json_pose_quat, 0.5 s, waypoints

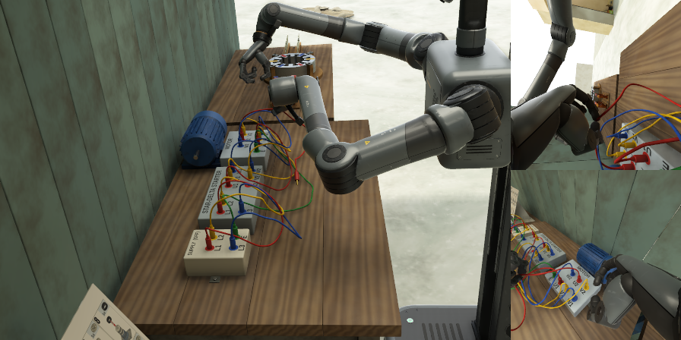R 617 -383 207, -26 38 -89, 91 41 -9, 8, tips 17 29 107, 25 64 109, 6 44 75, -13 40 67. L 538 -223 173, 52 -50 -69, 53 82 -20, 0, tips 17 -37 108, 24 -53 110, 6 -45 64, -14 -43 57. Base. Camera 361 1353 814, 15 -87 -47, -99 -12 -10
{"right": {"position": [0.617, -0.383, 0.207], "rotation": [0.218, -0.537, -0.810, -0.089], "gripper": 0.008, "thumb": [0.017, 0.029, 0.107], "index": [0.025, 0.064, 0.109], "middle": [0.006, 0.044, 0.075], "ring": [-0.013, 0.040, 0.067]}, "left": {"position": [0.538, -0.223, 0.173], "rotation": [0.338, 0.222, 0.893, -0.198], "gripper": 0.000, "thumb": [0.017, -0.037, 0.108], "index": [0.024, -0.053, 0.110], "middle": [0.006, -0.045, 0.064], "ring": [-0.014, -0.043, 0.057]}, "base": [0.000, 0.000, 0.000]}

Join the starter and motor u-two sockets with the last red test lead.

{"right": {"position": [0.617, -0.382, 0.206], "rotation": [0.220, -0.536, -0.810, -0.093], "gripper": 0.009, "index": [0.026, 0.065, 0.109], "middle": [0.006, 0.044, 0.074]}, "left": {"position": [0.538, -0.223, 0.172], "rotation": [0.336, 0.220, 0.895, -0.194], "gripper": 0.013, "thumb": [0.017, -0.024, 0.109], "index": [0.026, -0.068, 0.109], "middle": [0.006, -0.043, 0.073], "ring": [-0.013, -0.040, 0.065]}, "base": [0.000, 0.000, 0.001]}
